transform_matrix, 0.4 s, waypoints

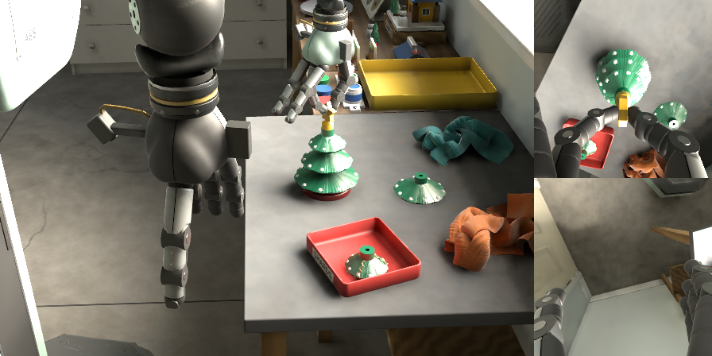R 492 -437 1056, 0 0 -100, 0 100 0, 126, tips 0 -75 145, 23 74 147, 0 74 147, -23 74 147. L 551 202 920, 0 0 -100, 73 69 0, 4, tips 0 12 144, 23 -96 135, 0 -10 146, -23 -99 132. Camera 675 -987 1461, -17 85 -50, 98 19 -2
right matrix: -1.000 0.000 -0.002 0.492 0.000 1.000 0.001 -0.437 0.002 0.001 -1.000 1.056; gripper: 0.126; thumb: 0.000 -0.075 0.145; index: 0.023 0.074 0.147; middle: 0.000 0.074 0.147; ring: -0.023 0.074 0.147
left matrix: -0.689 0.725 -0.002 0.551 0.725 0.689 0.000 0.202 0.001 -0.002 -1.000 0.920; gripper: 0.004; thumb: 0.000 0.012 0.144; index: 0.023 -0.096 0.135; middle: 0.000 -0.010 0.146; ring: -0.023 -0.099 0.132

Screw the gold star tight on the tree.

right matrix: -1.000 -0.001 -0.002 0.492 -0.001 1.000 0.002 -0.437 0.002 0.002 -1.000 1.056
left matrix: 0.013 1.000 0.003 0.552 1.000 -0.013 -0.006 0.202 -0.006 0.003 -1.000 0.912; gripper: 0.000; thumb: 0.000 -0.015 0.128; index: 0.023 -0.090 0.139; middle: 0.000 0.030 0.117; ring: -0.023 -0.089 0.140
